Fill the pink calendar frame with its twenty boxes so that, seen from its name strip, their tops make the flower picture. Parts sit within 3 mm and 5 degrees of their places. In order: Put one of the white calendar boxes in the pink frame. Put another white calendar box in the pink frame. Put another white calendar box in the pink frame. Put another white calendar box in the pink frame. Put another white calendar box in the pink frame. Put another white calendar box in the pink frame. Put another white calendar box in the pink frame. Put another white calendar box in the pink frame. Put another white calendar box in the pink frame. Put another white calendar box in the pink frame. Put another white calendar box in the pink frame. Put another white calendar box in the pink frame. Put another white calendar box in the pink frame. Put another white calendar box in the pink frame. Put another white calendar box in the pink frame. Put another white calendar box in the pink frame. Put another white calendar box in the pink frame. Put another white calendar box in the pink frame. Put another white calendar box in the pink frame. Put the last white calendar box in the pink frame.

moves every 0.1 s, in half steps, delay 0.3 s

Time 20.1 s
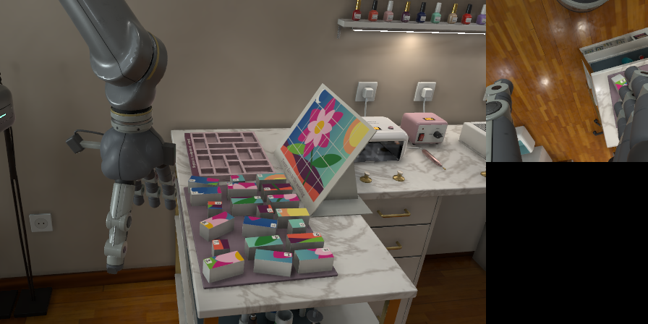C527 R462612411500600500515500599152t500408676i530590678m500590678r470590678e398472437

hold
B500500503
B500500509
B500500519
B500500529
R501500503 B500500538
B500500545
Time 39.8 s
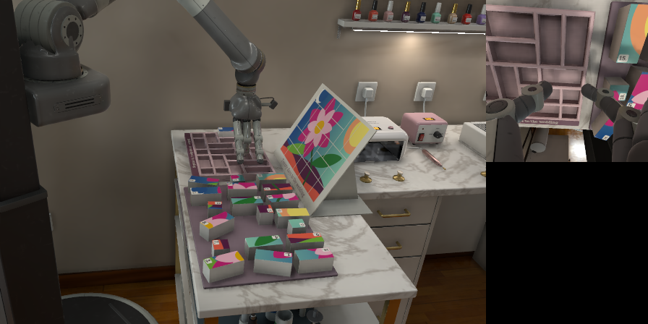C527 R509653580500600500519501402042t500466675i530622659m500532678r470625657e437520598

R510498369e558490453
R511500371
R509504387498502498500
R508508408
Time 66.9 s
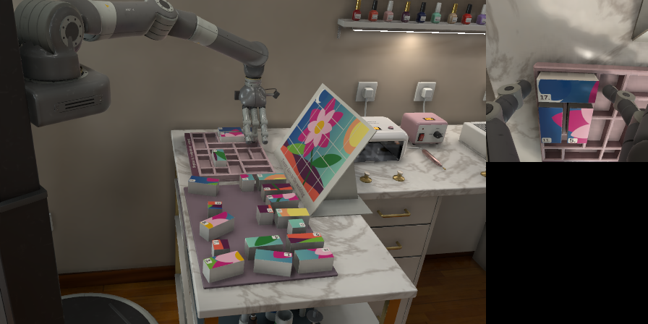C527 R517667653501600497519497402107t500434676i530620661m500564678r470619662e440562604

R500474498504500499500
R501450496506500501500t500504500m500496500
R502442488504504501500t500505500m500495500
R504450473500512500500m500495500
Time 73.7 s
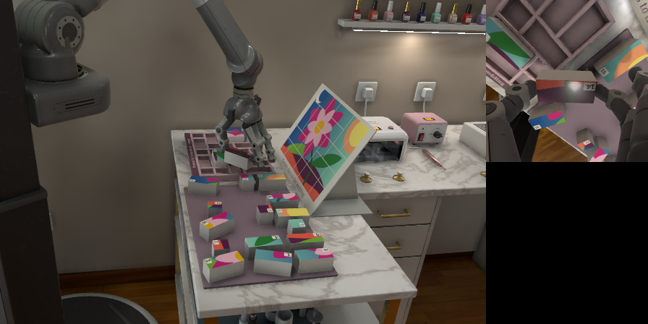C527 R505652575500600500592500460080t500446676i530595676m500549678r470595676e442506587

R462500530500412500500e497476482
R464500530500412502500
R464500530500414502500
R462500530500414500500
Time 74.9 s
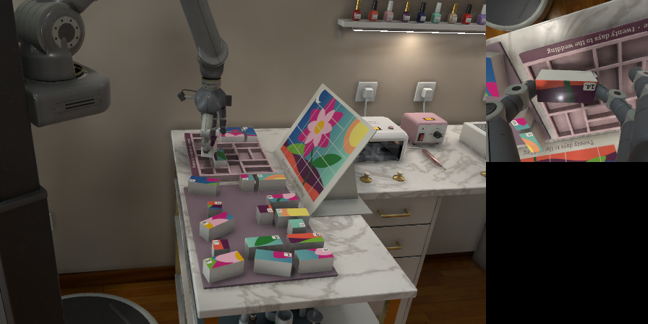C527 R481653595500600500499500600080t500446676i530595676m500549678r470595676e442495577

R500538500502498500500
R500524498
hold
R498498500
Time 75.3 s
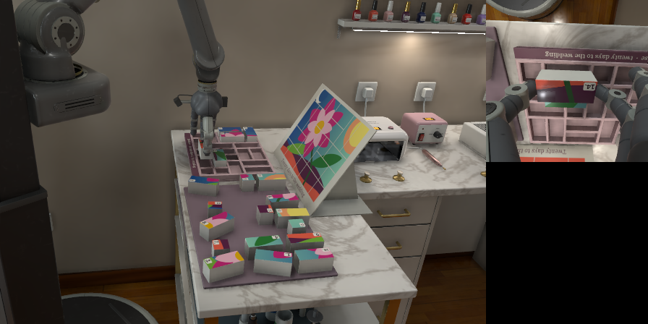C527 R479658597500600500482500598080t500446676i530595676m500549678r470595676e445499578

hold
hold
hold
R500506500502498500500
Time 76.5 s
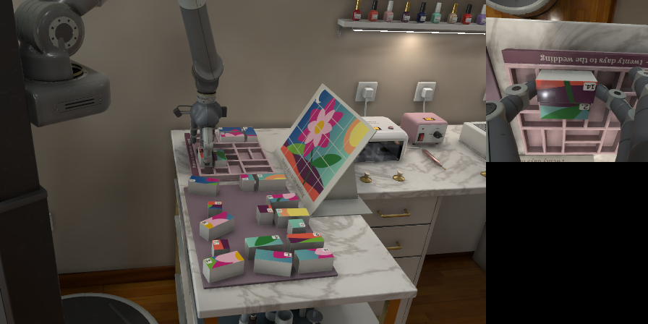C527 R479665597500600503481497598080t500446676i530595676m500549678r470595676e450503578

Rt500499500m500501500
Rt500498500m500502500
Rt500496501m500503500
Rt500496501m500503500
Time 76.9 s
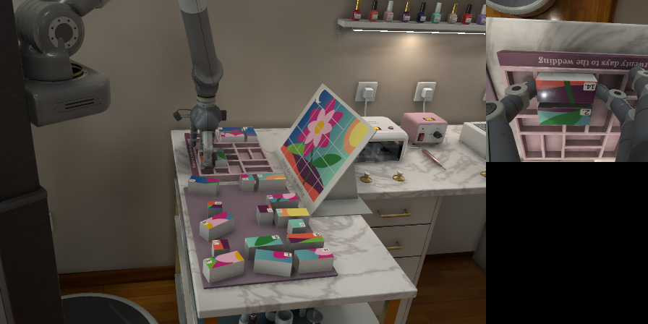C527 R479667597500600503481497598083t500445676i530595676m500551678r470595676e451504578

Rt500488501i500515492m500513500r500514493
Rt500488500i500517491r500517491
Ri500521487m500509500r500521488
Rt500496499i500515489r500516489
Rt500500499i500513490r500512490
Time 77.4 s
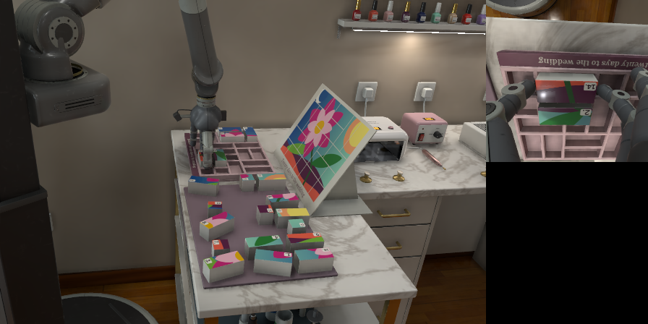C527 R479667597500600503481497598102t500436677i530605671m500562678r470605671e451505578

Rt500502499r500506495
Ri500505496r500505496
Rr500503497
Ri500501499r500504496
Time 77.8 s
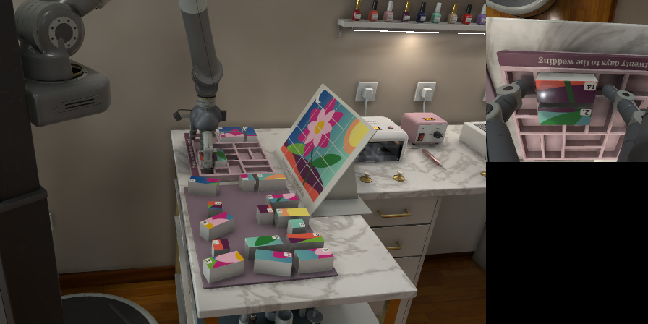C527 R479667597500600503481497598109t500432676i530623659m500564678r470619662e451504578

hold
Rr500503497
hold
Rr500503497
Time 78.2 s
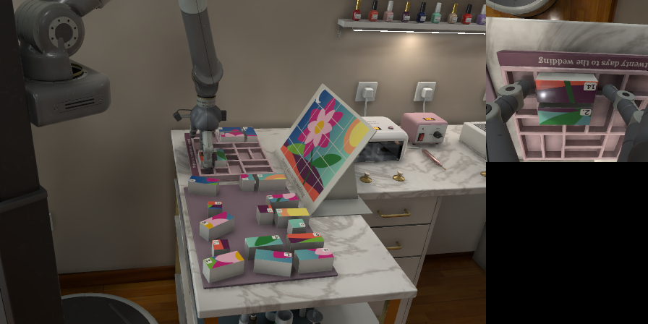C527 R479667597500600503481497598107t500434676i530623658m500564678r470619662e451504578

R500496500r500503497
R500474500498500498500r500503497
R500450498494500499500t500504500m500497500r500506495
R502444490t500512500m500489500
R510452474
R522468448500504500500t500509500m500489500
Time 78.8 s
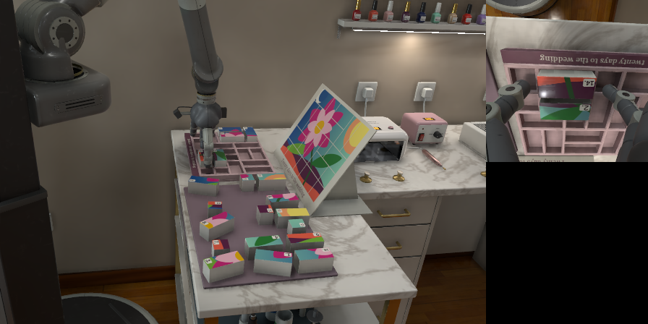C527 R479661597501600501481499598107t500434676i530623658m500564678r470618663e446500578

R531484425500506500500t500505500m500489500
R540494403498506500500t500504500m500488500
R548498388498508502500t500505500m500488500
R551500381500508502500t500510500m500488500e550496428
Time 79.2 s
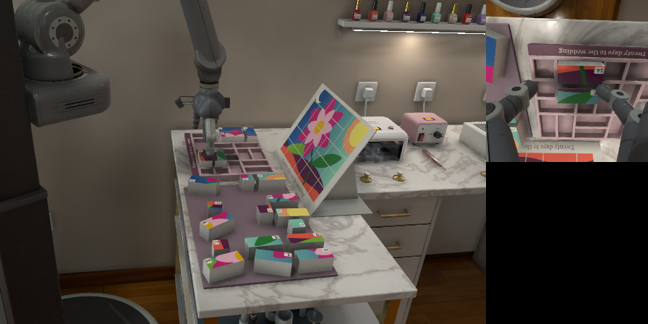C527 R483654587501600501483500599083t500445676i530623658m500551678r470624657e447493570

R550500379500508500500t500512500m500488500
R549500381500508500500t500512500m500494500
R549500381500508500500t500512500m500495500
R550500379500508500500t500501500i500501499m500496499
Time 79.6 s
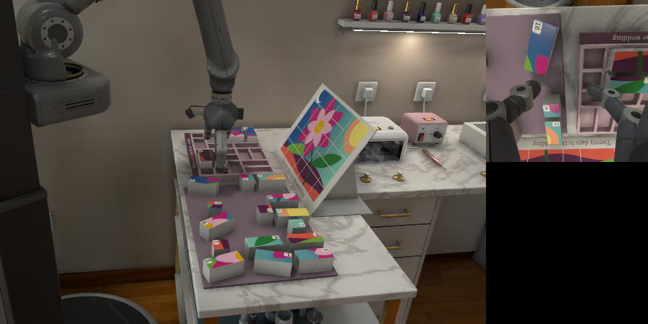C527 R494654561500600500489500599061t500453676i530623658m500537678r470624657e458492554

R548498379498508500500t500503499i500499500m500490498r500498502
R547498382498508500500t500501500i500502498m500499500r500500499
R549500381500508498500t500505499i500501499m500496499r500499500
R549500381500508500500t500503500i500505496m500504501r500502498e522516432
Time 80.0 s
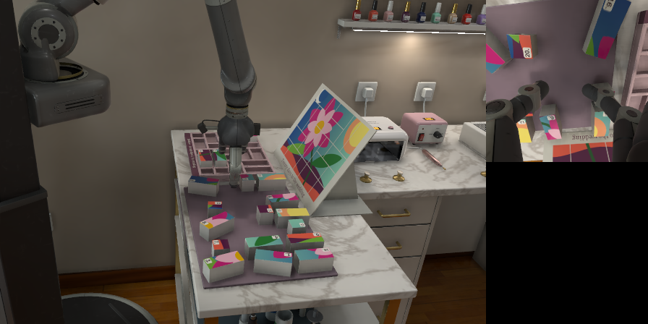C527 R505653534500600500495500600047t500460676i530622659m500530678r470624657e466493536

R551500381500508500500t500501500m500499500r500503497
R551500383500508500500t500503501m500503501r500503497
R548500379498508498500r500505496
R548498379498508498500t500502500r500503497
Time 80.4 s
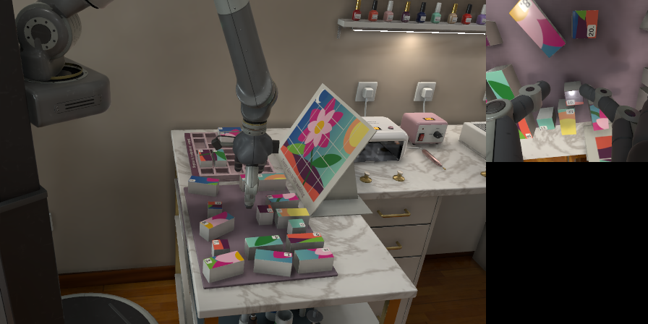C527 R517653505500600501502499600043t500463675i530624658m500529678r470621661e471497519

R547500386500508500500
R543504398500508500500m500501500r500505496e517536449
R536510416500506498500r500505496e514536461
R524516442500504498500
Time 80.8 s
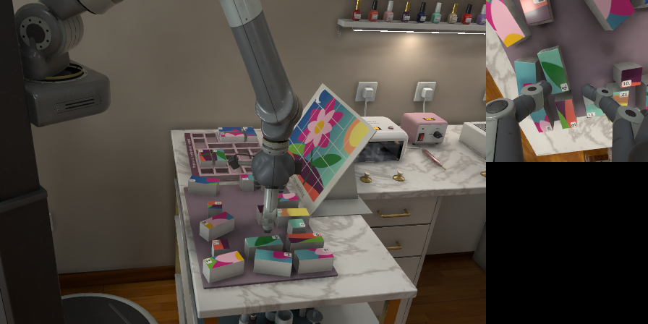C527 R528653479499600500508500600042t500466676i530625657m500531678r470619662e475503504

R513520466
R506514485
hold
hold
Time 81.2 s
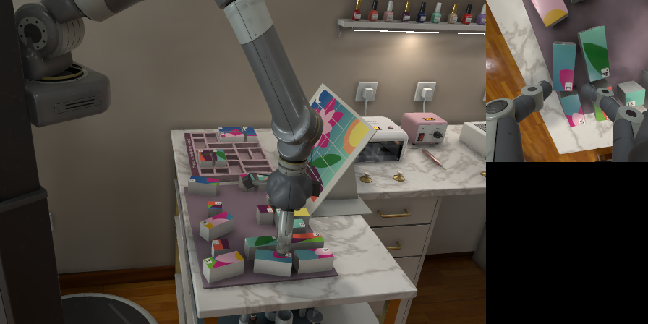C527 R532657468500600501510499599043t500466676i530625657m500532678r470624658e478511497

hold
R500514502
R500526502
R500530502
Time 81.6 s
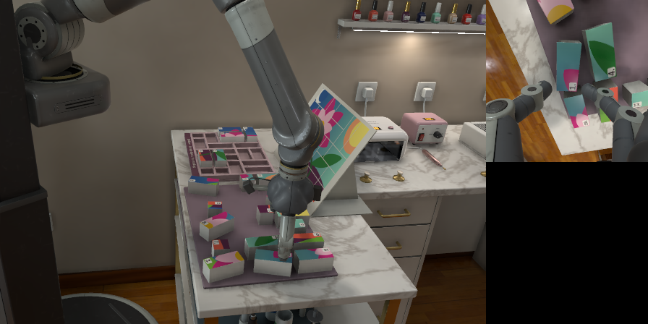C527 R532657467500600500510500599043t500466676i530625657m500532678r470625657e478511497

R500526500
R498520500
R500510500t500504500m500495500
hold
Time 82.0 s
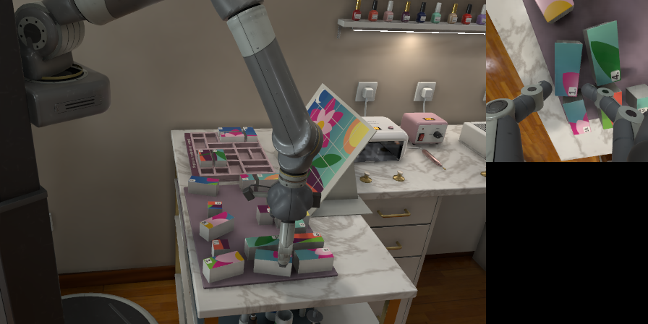C527 R532663468500600500510500599043t500466676i530625657m500532678r470625657e480515496

Rt500505500m500494500
Rt500504500m500497500
Rt500503499i500499501m500494498r500499501
Rt500506498i500495504m500489496r500495504
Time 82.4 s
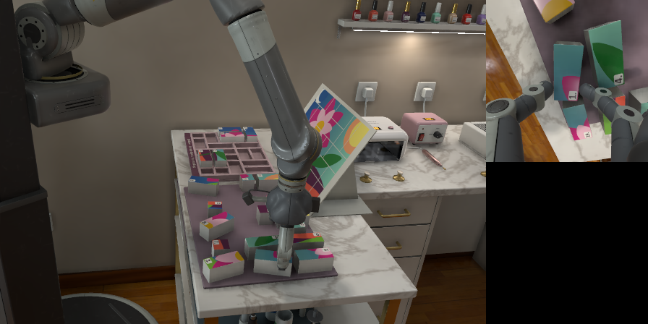C527 R532665468500600500510500599035t500469676i530625657m500527679r470625657e480516496

Rt500508498i500493506m500485495r500493506
Rt500508498i500493506r500493506
R498498500t500509497i500492506m500486496r500492506
R498482500t500510497i500492506r500492506
R500464500i500492506r500492506
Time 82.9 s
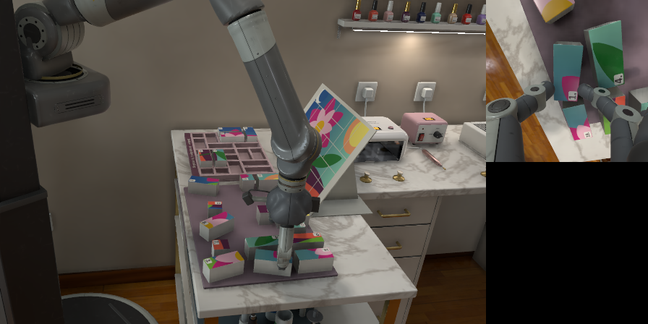C527 R532665468500600500510500599032t500470676i530620661m500525677r470620661e480516496

R500446500i500492505r500492505
R500440502i500492505r500492505
R500450512500496500500
R498468529500490502500i500494504r500494503
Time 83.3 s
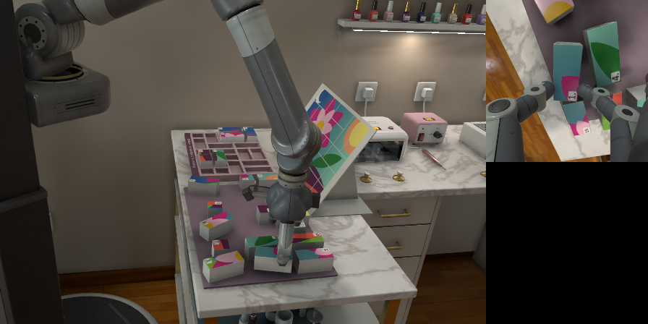C527 R532659468500600500510500599032t500470675i530611668m500525677r470611668e478511497

R496482555500482502500
R494492582500474500500
R494496606498464500500i500499500r500495502
R492500623498458500500i500501499e497482563
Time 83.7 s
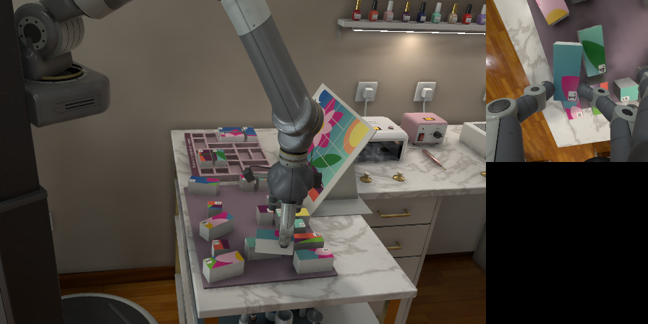C527 R532650472500600500505500600032t500470675i530603673m500525677r470603673e475504501

R493500630500456500500r500495502e497486563
R491500631500456502500i500498501e495490561
R491500629500456502500e495492559
R491500629502456500500e495494559
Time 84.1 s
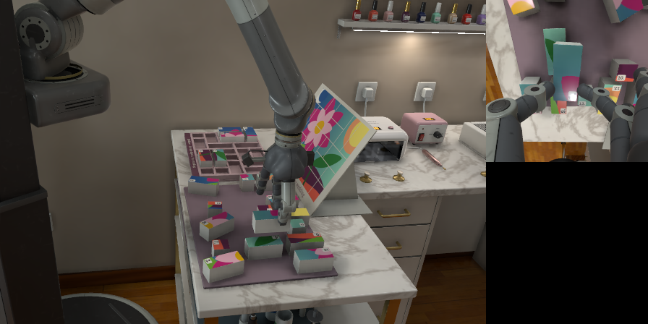C527 R531649496500600500476501597032t500470675i530601674m500525677r470597675e474500513

R491502629502456500500e495498559
R491502629500456500500e495502559
R491500629500456500500
R491500629500456500500
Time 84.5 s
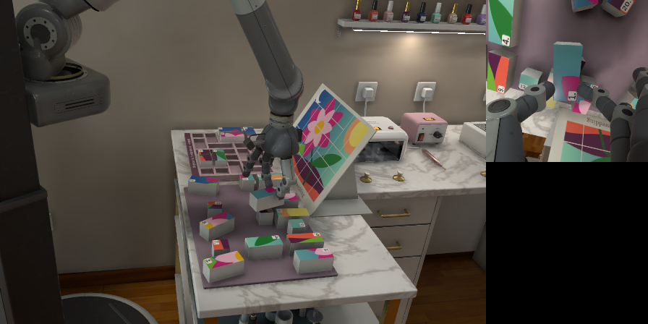C527 R529649525500600500445500584032t500470675i530599675m500525677r470595676e472499527

R492500631500456500500
R493500630500456500500
R491502629502456500500
R491502627502456500500
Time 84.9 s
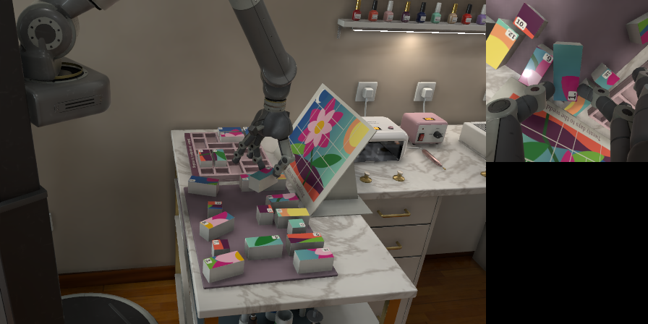C527 R527650554500600500420500560032t500470675i530599675m500525677r470595676e471501540

R493500626500456500500
R491500629500456500500
R492500631502456500500e491534560
R493502626502458500500e491540560
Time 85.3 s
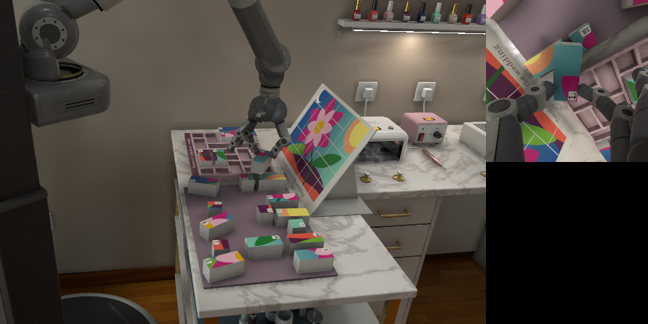C527 R525650582500600500404500529032t500470675i530599675m500525677r470595676e470506552

R492504610500462498500e495542549
R493508590500468498500e498540539
R497512561502478500500e500534528
R499518536504488499500
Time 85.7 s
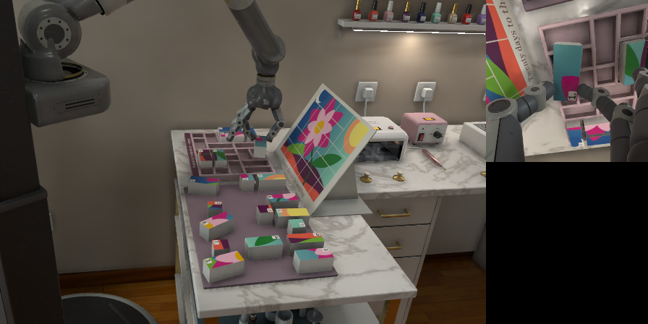C527 R523650611500600500400500496032t500470675i530599675m500525677r470595676e469515565

R500528512512496500500
R499532496519498503500
R503520491
hold
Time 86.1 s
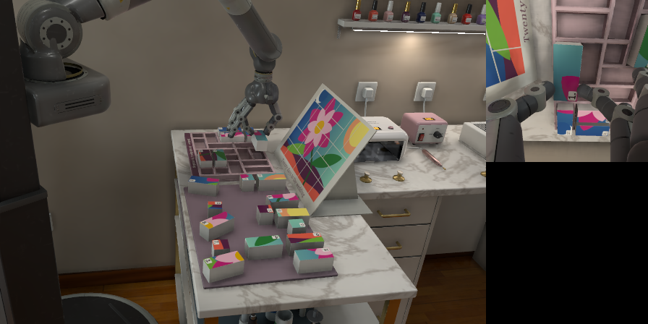C527 R523654623500600501402500482032t500470675i530599675m500525677r470595676e470521568

R498500500502502500500
hold
R502500498500500500500
hold
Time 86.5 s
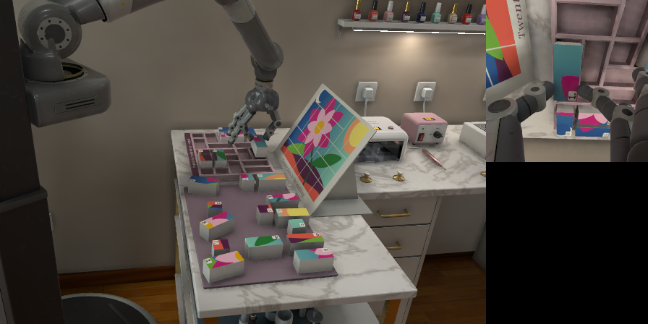C527 R523658622498600508402500481032t500470675i530599675m500525677r470595676e473522564

hold
R498508500497500496500
R498516498497500494500
R498518498497500496500
